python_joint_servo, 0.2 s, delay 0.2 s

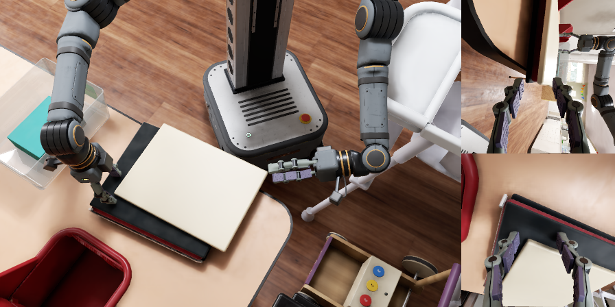R joints 1 69 72 79 -84 -87, 418 -575 60, 6 17 -98, -94 34 0, 60. L joints 49 -18 15 65 -82 -23, 509 -183 52, -27 -93 -26, -7 -25 97, 46. Torso joints 539. Camera 902 -433 994, -45 15 -88, 31 95 0
right.servo_j([0.025, 1.196, 1.262, 1.382, -1.469, -1.524])
right.gripper.move(0.060)
left.servo_j([0.856, -0.309, 0.263, 1.127, -1.429, -0.396])
left.gripper.move(0.046)
torso.move(0.539)

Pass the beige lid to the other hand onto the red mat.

right.servo_j([0.114, 1.154, 1.120, 1.327, -1.505, -1.643])
left.servo_j([0.879, -0.310, 0.220, 1.135, -1.418, -0.413])
